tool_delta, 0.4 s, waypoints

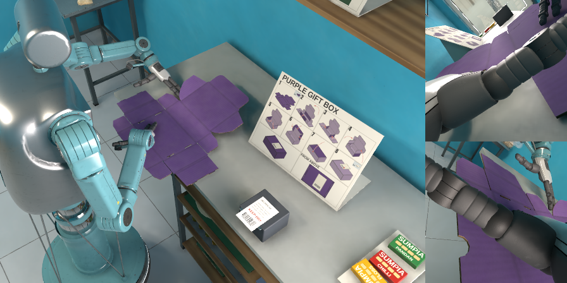R -259 1320 1148, 1 100 3, 9 -4 100, 96, tips 122 1 31, 27 151 86, 3 164 86. L -212 1314 1475, 16 97 -17, -74 24 62, 96, tips 122 -1 31, 26 -143 97, 5 -156 99. Base. Camera 2091, -1 74 67, 100 1 0

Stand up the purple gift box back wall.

R500489517513500500500t500500500i502487517m499486519 L520492445485498511500t500500500i501500499m500494489 B500500500
